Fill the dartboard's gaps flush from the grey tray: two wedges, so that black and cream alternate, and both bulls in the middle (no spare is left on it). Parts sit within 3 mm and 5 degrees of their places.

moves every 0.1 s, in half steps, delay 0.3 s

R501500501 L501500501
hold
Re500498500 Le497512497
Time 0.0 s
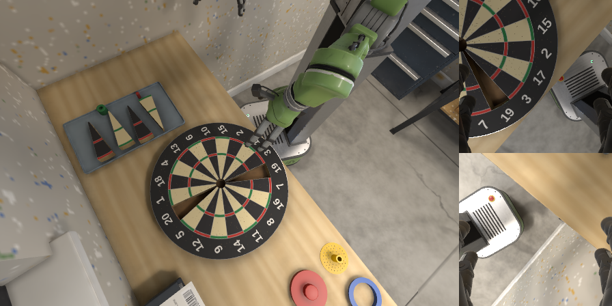C569 R500621424493596475403500525126t518426647i518574647m482574647r482426647e573586463 L531632324472595515526492596126t518574647i518426647m482426647r482574647e594594372

hold
hold
R500498500
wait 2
B501501501
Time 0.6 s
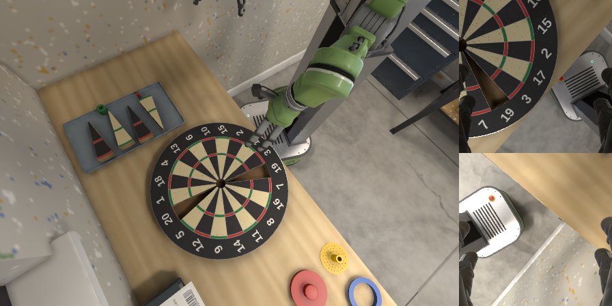C569 R500621424493597475403500526126t518426647i518574647m482574647r482426647e573585463 L531632324472595515526492596126t518574647i518426647m482426647r482574647e593596372

B504504509
B509510524
L498500496 B514518539
B519524552
B522528561
B524531567
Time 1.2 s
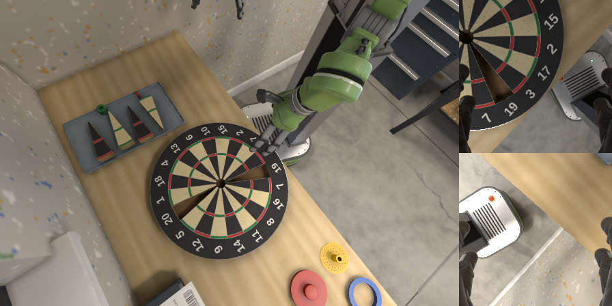C569 R498621414495596474402500519126t518426647i518574647m482574647r482426647e568585457 L535631316471595513520493598126t518574647i518426647m482426647r482574647e594596366

B525532569
B524530566
B521527559
B517522550
B513516537
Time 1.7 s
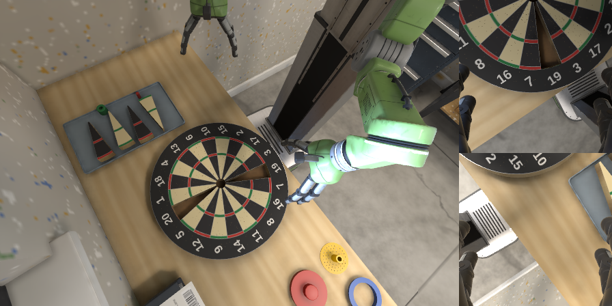C569 R494622372501597474400500496126t518426647i518574647m482574647r482426647e554585435 L552632285469595507497492600126t518574647i518426647m482426647r482574647e598596352

B508509522
hold
hold
hold
hold
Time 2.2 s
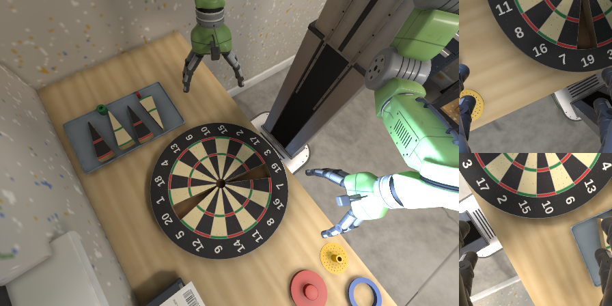C569 R497621347504597475402500482126t518426647i518574647m482574647r482426647e547585415 L567632270468595503483492598126t518574647i518426647m482426647r482574647e604596341

hold
hold
R489500494500498504500t500504500i500496500m500496500r500504500 L506490489497500499500
R472498494499496509500t500510500i500490500m500490500r500510500 L510476481492498497500
R448498493500494515500t500512500i500489500m500489500r500511500 L514460471486498493500
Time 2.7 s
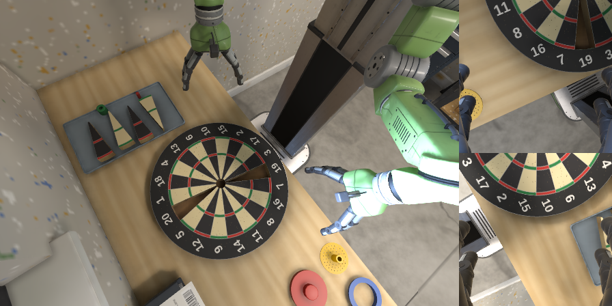C569 R497621349505596474402500482126t518426647i518574647m482574647r482426647e546585415 L567631271469595502483492598126t518574647i518426647m482426647r482574647e603596340

R426496489502492521500t500510500i500489500m500489500r500511500 L520444458480498489500
R415496482503490523500t500507500i500489500m500489500r500511500 L524434447478496487500
R407496479504488520500t500505500i500489500m500489500r500511500 L526430442477496486500
R403494479505488517500t500505500i500489500m500489500r500511500 L527428439477496486500
R405494478507488517500t500506500i500489500m500489500r500511500 L525430440475496486500
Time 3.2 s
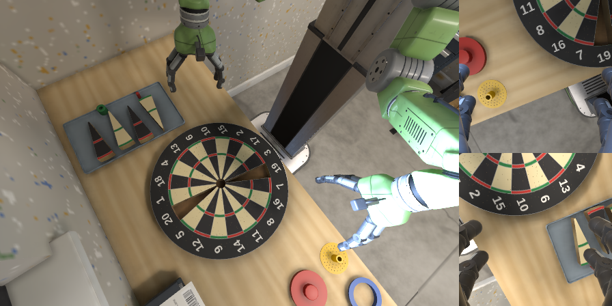C569 R481621345492597475404486476101t518441647i518558647m482558647r482442647e539588408 L572619260476596488481507598126t518574647i518426647m482426647r482574647e602593335

R404494481509488511500t500507500i500489500m500489500r500511500e432500448 L525434445477496486500
R404494481512486508500t500508500i500489500m500489500r500511500 L524438454480496489500
R404494481512486504500t500509500i500489500m500489500r500511500 L519454467484496492500
R404494481513486499500t500509500i500490500m500490500r500510500 L513470478489498494500
R402494481516486496500t500509500i500495500m500495500r500505500e451482470 L507484491494500496500e501478508
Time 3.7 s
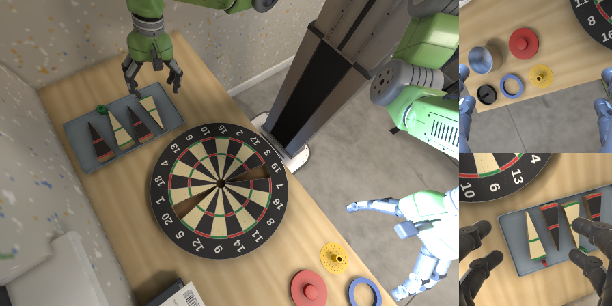C569 R453620339485597481410479462074t518451647i518541647m482541647r482459647e520588394 L579601244488594467480530593126t518574647i518426647m482426647r482574647e599590323

R404494481516486491500t500510500i500496500m500496500r500504500e400452439
R408492481516488487500t500502499i500495499m500495499r500505499e395434439
R418492484514488488500t500510498i500482496m500482496r500518496
R442492489511490491500t500504500i500500499m500500499r500500499
R465494493507494495500t500507499i500495499m500495499r500505499
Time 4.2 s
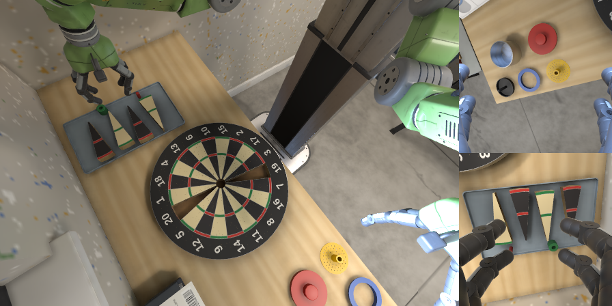C569 R427619334494600494415492449051t518465647i518531647m482531647r482469647e494575379 L580597240491592462480535591126t518574647i518426647m482426647r482574647e599587323

R486496497t500500501i500509502m500509502r500491502
R499496503500500500500i500506501m500506501r500494501 L503498503
hold
Rt500499500
hold
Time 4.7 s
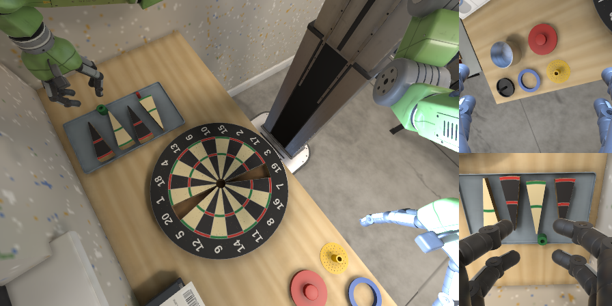C569 R418619332500600500417500444043t518470647i518529646m482529646r482471646e483565373 L580597240491592462480535591126t518574647i518426647m482426647r482574647e599587323

hold
R500502500 L501502502
R503508501e499510498 L503510501e500510500
R503518503e499524498 L503520501e500522500
R503532503e499534498 L503532503e500534500
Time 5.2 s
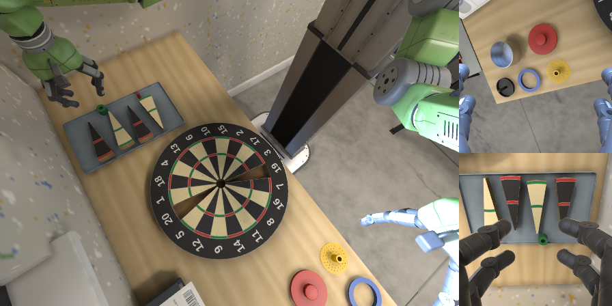C569 R418619332500600500417500444047t518469647i518531646m482531646r482469646e483565373 L580597240491592462480535591126t518574647i518426647m482426647r482574647e599587323

R501542502e499538498 L501542502e500542500
R501550502e499542498 L501550502e501548502
R503548501e499544498 L501548502e500546500
R503544501e499544498 L503544501e500544500
R503540501e499542498 L503542501e499544498
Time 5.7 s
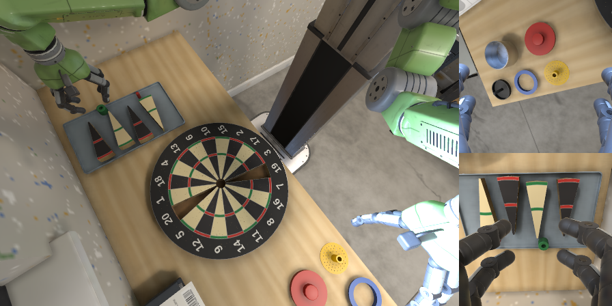C569 R418629333500600500417500444047t518469647i518531646m482531646r482469646e483575373 L580607240491592462480535591126t518574647i518426647m482426647r482574647e600596323

R503542501e499542498 L503544501e499546498
R503542501e499544498 L501542502e499544498
R501542502e497544499 L501542502e499544498
R501544502e497542499 L501544502e499546498
R501542502e499542498 L501542502e499544498
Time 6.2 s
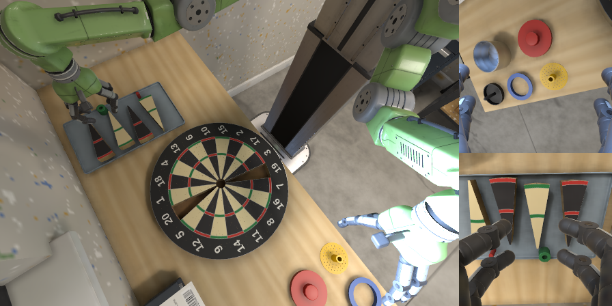C569 R418642332500600500417500444047t518469647i518531646m482531646r482469646e483587373 L580620240491592462480535591126t518574647i518426647m482426647r482574647e600609324

R503538501e499542498 L503540501e499542498
R503538501e499542498 L503540501e499542498
R503542501e499542498 L501542502e500544500
R501542502e497542499 L501542502e500544500
R501542502e497542499 L501542502e499544498
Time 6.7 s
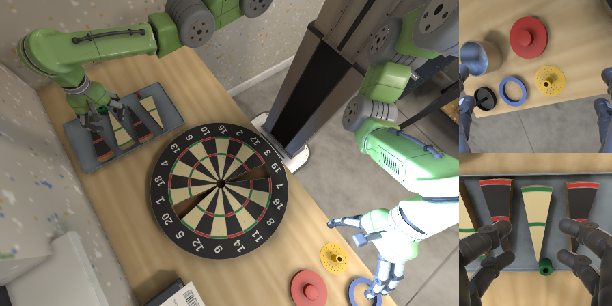C569 R418652332500600500417500444047t518469647i518531646m482531646r482469646e483597373 L580631240491592462480535591126t518574647i518426647m482426647r482574647e600619323

R501538502e499540498 L503538501e499542498
R503528501e499536498 L503528501e499534496
R503516501e499522498 L501516502e499522496
L501506502
hold
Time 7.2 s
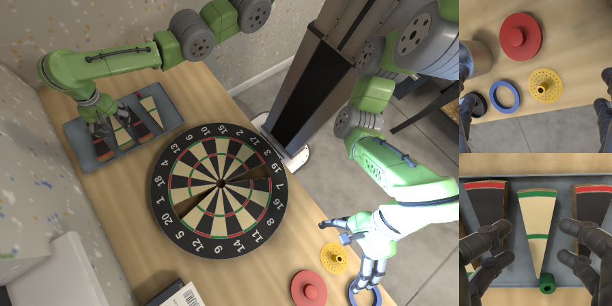C569 R418664332500600500417500444047t518469647i518531646m482531646r482469646e483611373 L580643240491592462480535591126t518574647i518426647m482426647r482574647e599632323

hold
hold
R500502504
R494510511
R488522518
R483536522
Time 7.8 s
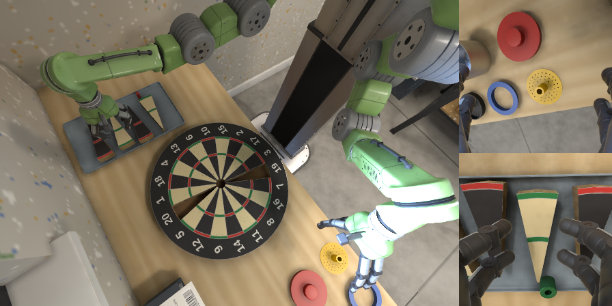C569 R418665332500600500417500444047t518469647i518531646m482531646r482469646e483612373 L580643240491592462480535591126t518574647i518426647m482426647r482574647e599633323

R483546522
R489542515
R497530508
R501516504 L503500501
hold
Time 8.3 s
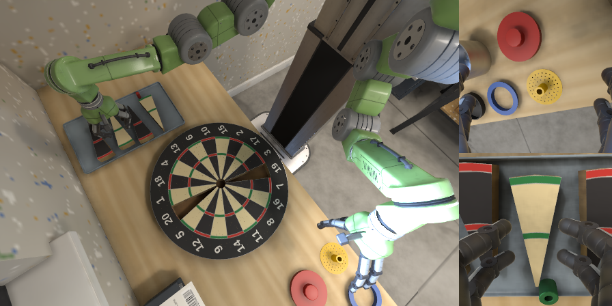C569 R414674337501600500417501444047t518469647i518531646m482531646r482469646e481614375 L580643240491592462480535591126t518574647i518426647m482426647r482574647e599633323

hold
hold
hold
hold
R503498503
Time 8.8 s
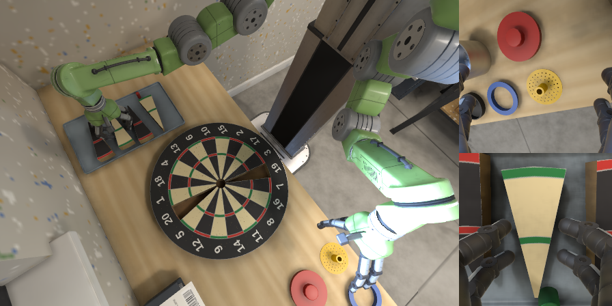C569 R414677337500600500417500444047t518469647i518531646m482531646r482469646e481615375 L580643240491592462480535591126t518574647i518426647m482426647r482574647e599633323

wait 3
Rt500506500i500495500m500495500r500505500
Rt500511500i500489500m500489500r500511500
Rt500512500i500488500m500488500r500512500
Rt500511500i500488500m500488500r500512500
Rt500502498i500496498m500499499r500501499
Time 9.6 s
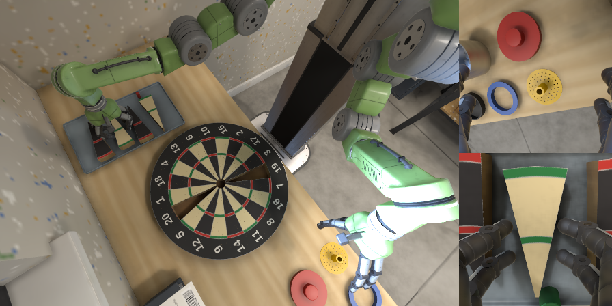C569 R414677338500600500417500444037t518475647i518527646m482527646r482473646e481615376 L580643240491592462480535591126t518574647i518426647m482426647r482574647e599633323

Rt500506497i500491496m500497498r500503498
Rt500507496i500488495m500495497r500504497
Rt500510497i500487496m500493497r500507497
Rm500494498r500506498
hold
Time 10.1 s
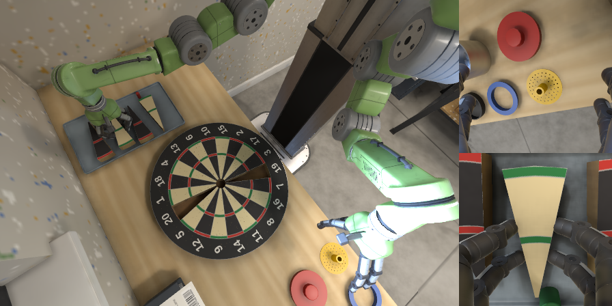C569 R414677338500600500417500444032t518477647i518524646m482519645r482481645e481615376 L580644240491592462480535591126t518574647i518426647m482426647r482574647e599633323

hold
R503478501
R504456500
R517438495498496501500
R539434489500488500500
R567452479500480500500
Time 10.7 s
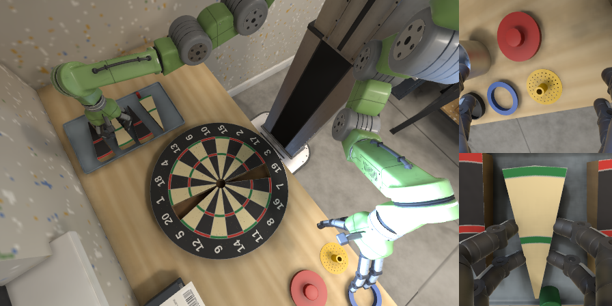C569 R414674338500600500417500444031t518477646i518524646m482519645r482482645e481614376 L580644240491592462480535591126t518574647i518426647m482426647r482574647e599633323

R590478472502472499500
R601492468501468497500
R602494465501468497500e559528496
R602494465501468497500e557524497
R602496465501466497500
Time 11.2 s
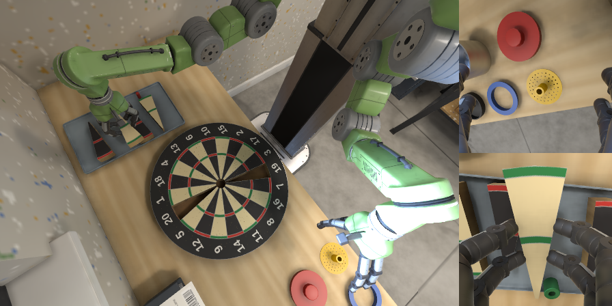C569 R430663332499600500428499430031t518477646i518524646m482519645r482482645e494617376 L580644240491592462480535591126t518574647i518426647m482426647r482574647e599633323

R603496467501466497500
R603496467501468497500
R602496465499468498500
R603498467499466498500
R603498467501466497500m500495499r500505499
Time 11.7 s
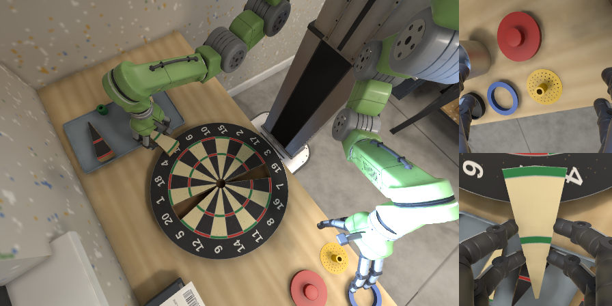C569 R458662322499600500453499412031t518477646i518524646m482519645r482482645e510622376 L580644240491592462480535591126t518574647i518426647m482426647r482574647e599633323

R603498467501468497500
R602500465499468498500
R603500467499468498500
R603500467501468497500
R603500467501466497500
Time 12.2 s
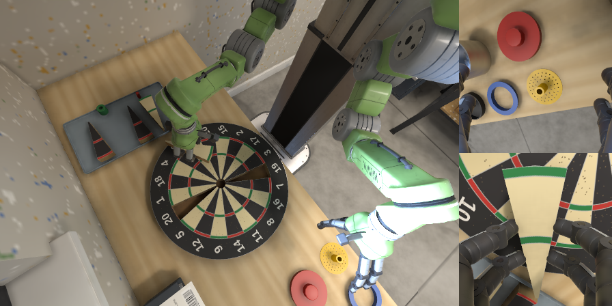C569 R485661313499600500482500402031t518477646i518524646m482519645r482482645e523623377 L580644240491592462480535591126t518574647i518426647m482426647r482574647e599633323

R601500468499466498500
R599500469499468498500
R594502471499470498500
R585508475500474500500
R556520484499482498500
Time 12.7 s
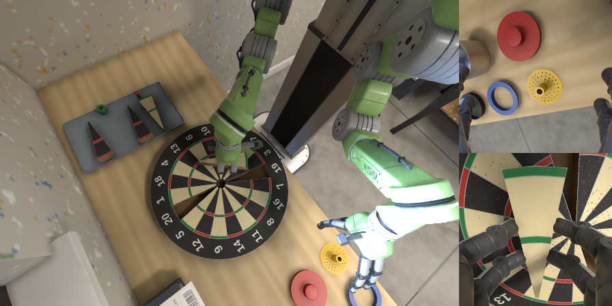C569 R513661303499600500513500401031t518477646i518524646m482519645r482482645e532622374 L580644240491592462480535591126t518574647i518426647m482426647r482574647e599633323

R527528493499492498500
R508520499
hold
hold
hold
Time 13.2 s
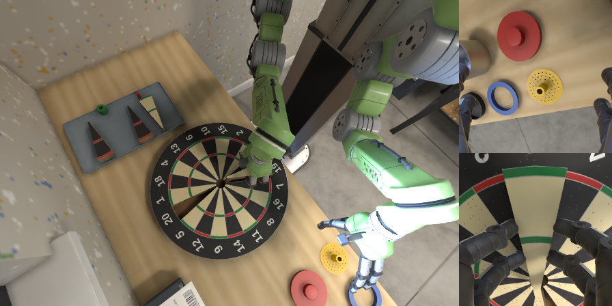C569 R529666297499600500530501405031t518477646i518524646m482519645r482482645e536624371 L580644240491592462480535591126t518574647i518426647m482426647r482574647e599633323

R498500501499500498500
R496504500
R496504500
R498504501
R499504503
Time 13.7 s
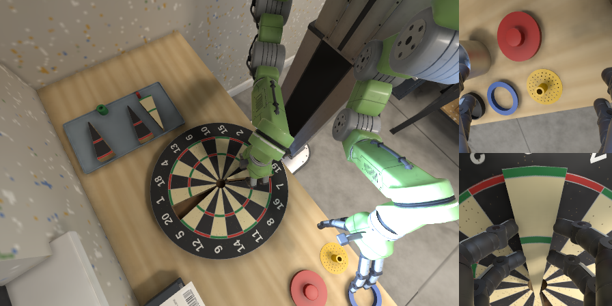C569 R529667297500600500530500405031t518477646i518524646m482519645r482482645e536625371 L580644240491592462480535591126t518574647i518426647m482426647r482574647e599633323

R501506504
R501510504
R501512502
R499512503
R501514502
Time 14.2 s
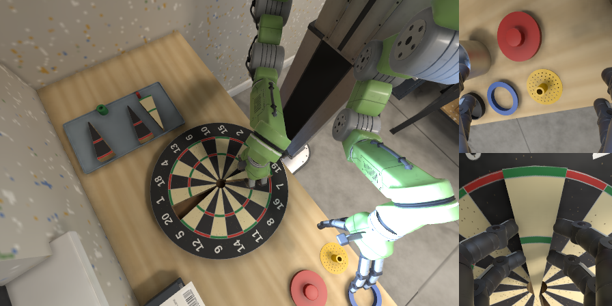C569 R528669297500600500530500405031t518477646i518524646m482519645r482482645e536626371 L580644240491592462480535591126t518574647i518426647m482426647r482574647e599633323

R501508502
hold
hold
hold
Rt500510497i500486496m500503500r500498500
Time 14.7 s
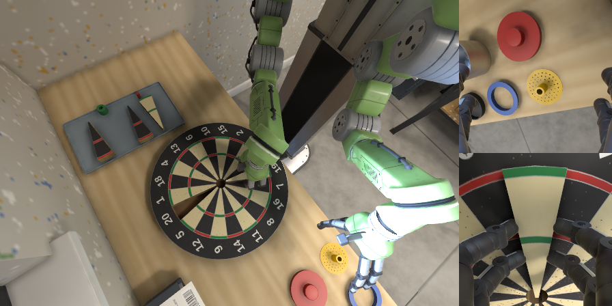C569 R528672297500600500530500405031t518477646i518524646m482519646r482482645e536627372 L580644240491592462480535591126t518574647i518426647m482426647r482574647e599633323

Rm500502499
Rm500502499
Rm500503500r500498499
Rr500498500
Rr500497500
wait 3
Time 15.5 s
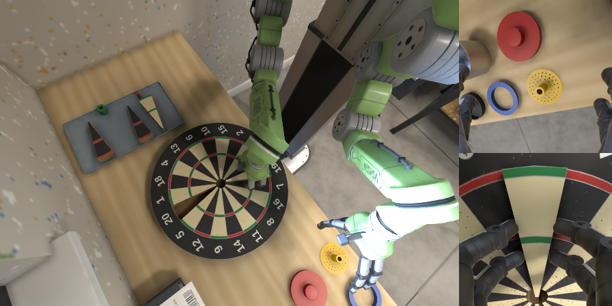C569 R528672297500600500530500405031t518477646i518524646m482523645r482478645e536627372 L580644240491592462480535591126t518574647i518426647m482426647r482574647e599633323

Rt500496500i500503500r500498500
hold
Rt500497499
Rt500496499i500503499
Rt500496500i500503500m500501501r500500501
Rt500497501
Rt500499501
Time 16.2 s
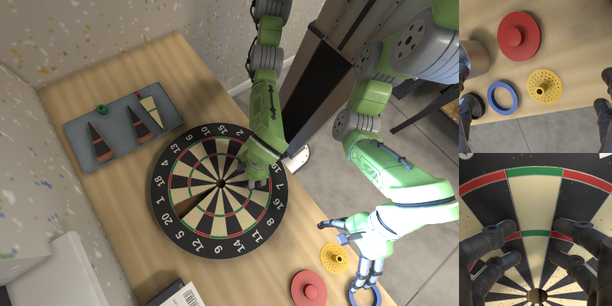C569 R528672297500600500530500405039t518473646i518527646m482523645r482476645e536627372 L580644240491592462480535591126t518574647i518426647m482426647r482574647e599633323

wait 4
R499480503t500499500i500502501m500507501r500493501
R494462507498496501500
R476458516495486504500i500501500m500506500r500495500
R457466526491476506500
R445474531490472508500
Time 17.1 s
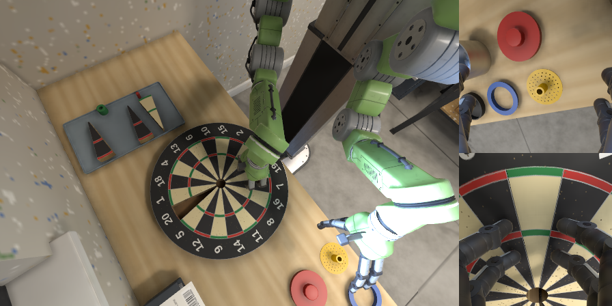C569 R528669297500600500530500405045t518470647i518530647m482527647r482472647e535626372 L580644240491592462480535591126t518574647i518426647m482426647r482574647e599633323

R441482535491470510500
R439486535490468513500
R438488534491468515500
R438490534493468514500
R439488535493468514500
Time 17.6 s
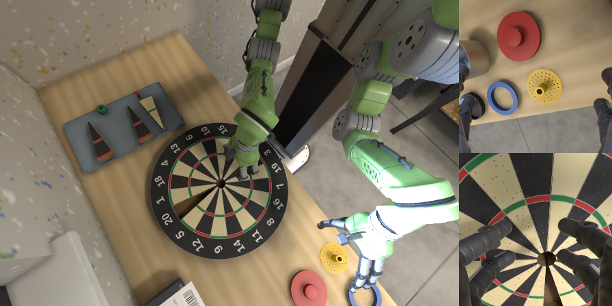C569 R515662304494599490553495415046t518469647i518531647m482531646r482469646e533630381 L580644240491592462480535591126t518574647i518426647m482426647r482574647e599633323

R437490536495468515500
R434490535497468514500
R434492535499466513500
R435496537501466513500
R433496536503466512500
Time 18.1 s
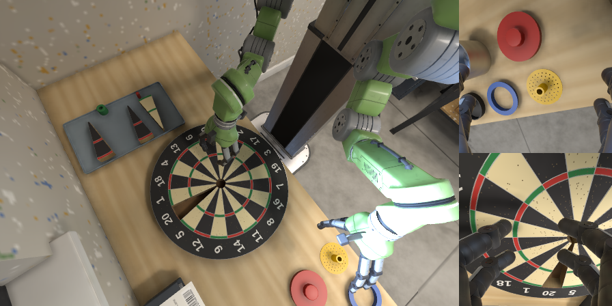C569 R497659313486597480577498436046t518469647i518531647m482531646r482469646e531636388 L580644240491592462480535591126t518574647i518426647m482426647r482574647e599633323

R433498536504466511500
R433500536507466508500
R433500536509466507500
R433502536509466507500
R434504535511466506500
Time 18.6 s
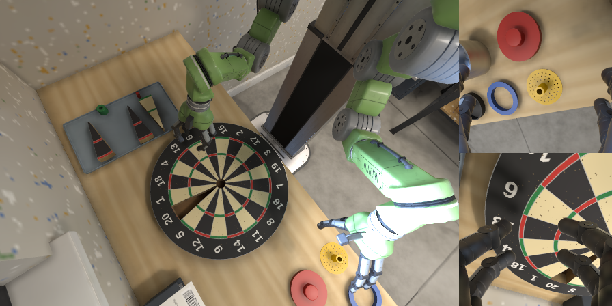C569 R478658323484596477593507464046t518469647i518531647m482531646r482469646e526638390 L580644240491592462480535591126t518574647i518426647m482426647r482574647e599633323

R434504535510466504500
R434504535512468502500
R434506535512468502500
R434506533512466502500
R435508532513466499500
